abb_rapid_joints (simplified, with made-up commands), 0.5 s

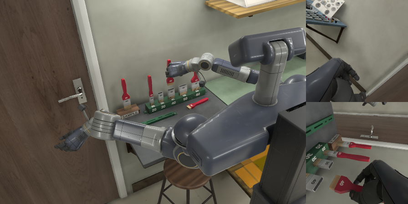R joints 27 75 -71 75 66 -38 -60, 698 -35 209, 82 -1 -58, 6 100 7, 4, tips 16 33 125, 16 60 126, 6 44 68, -10 41 60, -21 40 54. L joints 43 93 -131 57 49 -82 -164, 577 606 119, 58 68 -44, 77 -63 4, 18, tips 15 -24 125, 16 -70 126, 6 -44 74, -10 -40 66, -21 -39 59. Torso joints 521. Base. Camera -401 527 959, 74 -30 -60, -42 -90 -7
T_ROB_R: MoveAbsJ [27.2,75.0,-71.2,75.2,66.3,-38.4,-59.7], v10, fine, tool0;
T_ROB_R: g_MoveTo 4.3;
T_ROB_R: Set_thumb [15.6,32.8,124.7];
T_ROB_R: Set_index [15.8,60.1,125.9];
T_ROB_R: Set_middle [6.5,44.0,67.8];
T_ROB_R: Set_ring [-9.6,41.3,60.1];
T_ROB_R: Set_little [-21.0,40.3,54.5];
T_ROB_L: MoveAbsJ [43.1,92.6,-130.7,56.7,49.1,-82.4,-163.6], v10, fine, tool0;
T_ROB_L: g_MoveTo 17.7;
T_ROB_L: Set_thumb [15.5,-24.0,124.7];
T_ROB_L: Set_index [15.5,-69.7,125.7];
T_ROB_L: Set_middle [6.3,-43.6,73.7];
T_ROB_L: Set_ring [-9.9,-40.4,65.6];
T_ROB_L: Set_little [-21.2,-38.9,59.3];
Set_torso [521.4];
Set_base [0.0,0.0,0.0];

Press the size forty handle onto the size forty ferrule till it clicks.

T_ROB_R: MoveAbsJ [28.8,70.6,-73.5,73.6,68.8,-33.0,-73.1], v80, fine, tool0;
T_ROB_R: g_MoveTo 0.0;
T_ROB_R: Set_thumb [15.5,38.0,123.5];
T_ROB_R: Set_index [16.5,55.1,124.6];
T_ROB_R: Set_middle [6.4,43.9,68.4];
T_ROB_R: Set_ring [-9.9,40.6,60.7];
T_ROB_R: Set_little [-20.7,40.3,54.3];
T_ROB_L: g_MoveTo 17.5;
T_ROB_L: Set_thumb [15.6,-23.8,124.7];
T_ROB_L: Set_index [15.4,-69.4,125.6];
T_ROB_L: Set_middle [6.2,-43.7,73.9];
T_ROB_L: Set_ring [-9.9,-40.5,65.5];
T_ROB_L: Set_little [-20.8,-38.9,59.3];
